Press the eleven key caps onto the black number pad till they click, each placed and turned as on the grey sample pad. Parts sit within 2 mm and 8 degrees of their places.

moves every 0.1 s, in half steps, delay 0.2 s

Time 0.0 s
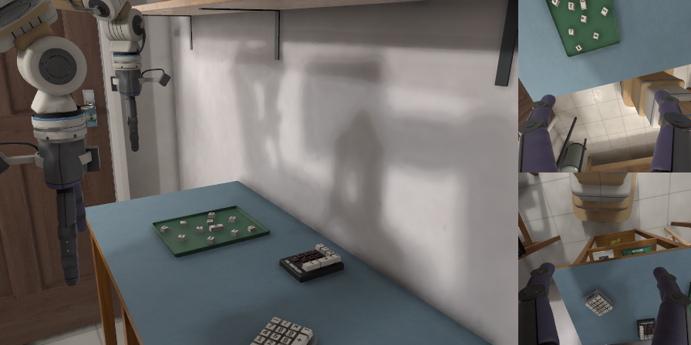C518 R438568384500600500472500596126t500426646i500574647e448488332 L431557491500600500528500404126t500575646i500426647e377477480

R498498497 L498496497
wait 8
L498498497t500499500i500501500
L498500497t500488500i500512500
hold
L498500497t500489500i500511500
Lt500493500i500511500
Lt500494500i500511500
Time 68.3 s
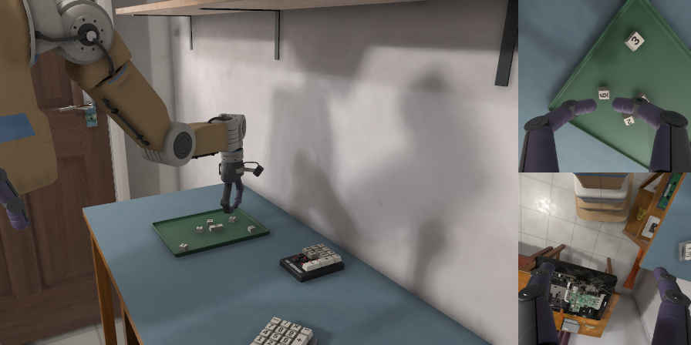C518 R426544340500600500572500569126t500426646i500574647e385467306 L483620531500600500468500405018t500517630i500483630e452555472

L498510500
L498504498t500493500i500505500
hold
Li500505500
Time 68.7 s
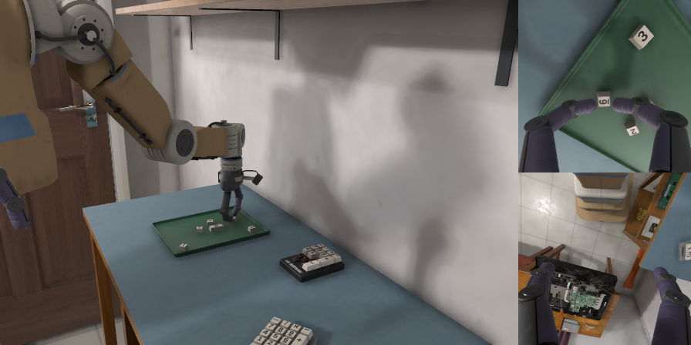C518 R426544340500600500572500569126t500426646i500574647e385467306 L482625531500600500468500405018t500517630i500483630e453554472

Lt500501500i500501500
Lt500499498i500505498
Lt500498497i500505497
Lt500497498i500505497
Lt500496498i500505497
Li500506497
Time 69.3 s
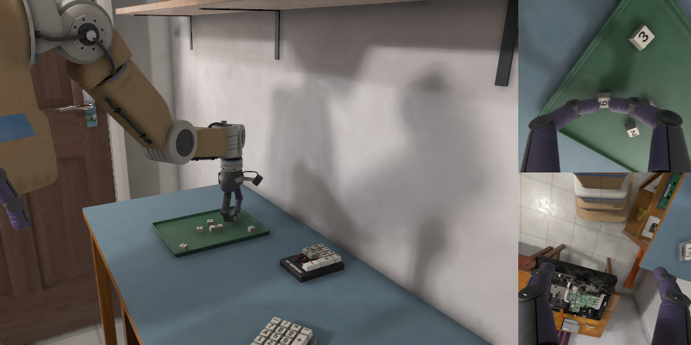C518 R426544340500600500572500569126t500426646i500574647e385467307 L482625531500600500468500405010t500513630i500487630e453554472

Lt500495498i500507497
Lt500495497i500508496
L498494498
L505474491500502500500t500494497i500510495
L515452478500508500500t500493496i500511494
L532446453500516500500
L551454432500522500500
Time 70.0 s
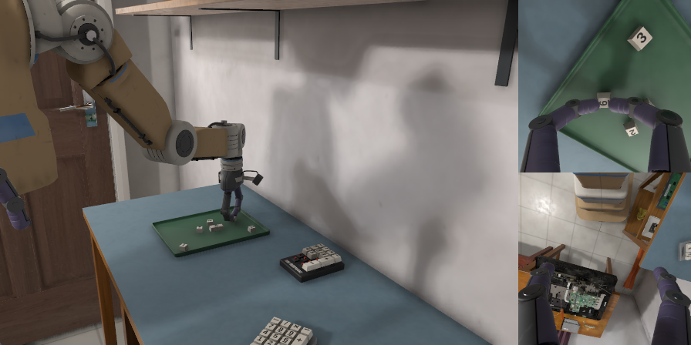C518 R426544340500600500572500569126t500426646i500574647e385467306 L483623531500600500467500405009t500512630i500487631e453555471

L567472414500528500500
L575486402498534500500
L578494398498536500500
L579494400498536500500
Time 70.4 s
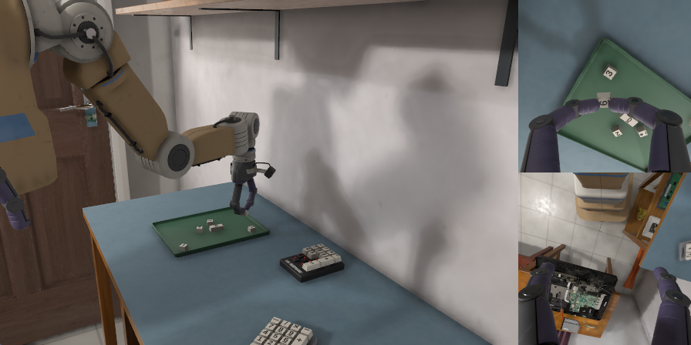C518 R426544340500600500572500569126t500426646i500574647e385467307 L493615518500600501454501411009t500512630i500487631e452559464

L580496396498536498500
L578496398498534498500
L578498398498534498500
L579496400498534498500
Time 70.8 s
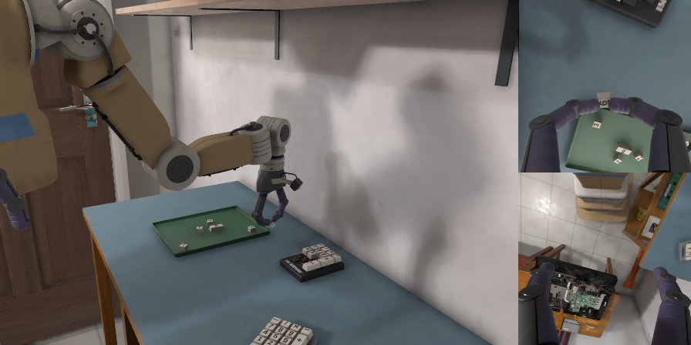C518 R426544340500600500572500569126t500426646i500574647e385467307 L510615498499600501433500425009t500512630i500487631e457561456

L572498407498534498500
L561498421500528498500
L544500443500520498500
L525498466500512498500
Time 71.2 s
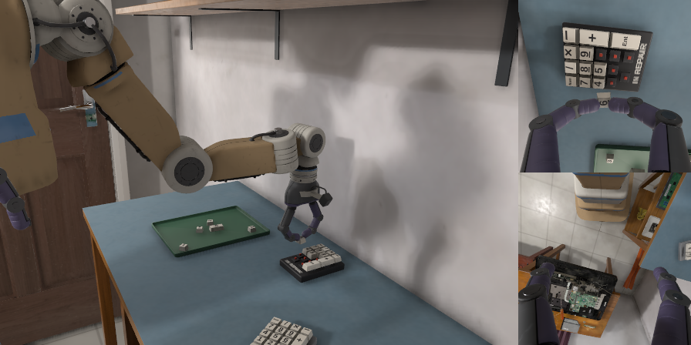C518 R426544340500600500572500569126t500426646i500574647e385467307 L526615478499600500418500443009t500512630i500487631e465559449

L510498484498506498500
L501498494
hold
hold
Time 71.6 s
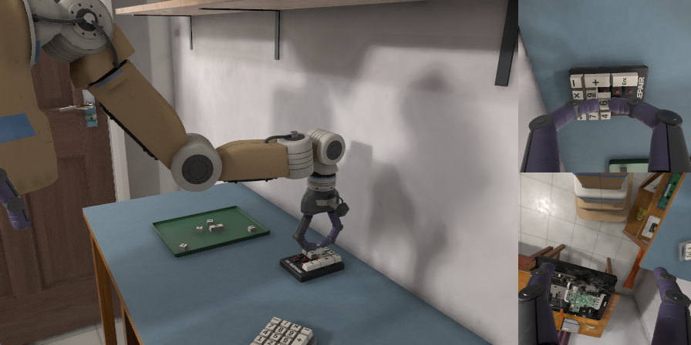C518 R426544340500600500572500569126t500426646i500574647e385467307 L533615469499600500412500452009t500512630i500487631e469557446

L494506501
L492516501
L492518501500502500500
L496514501
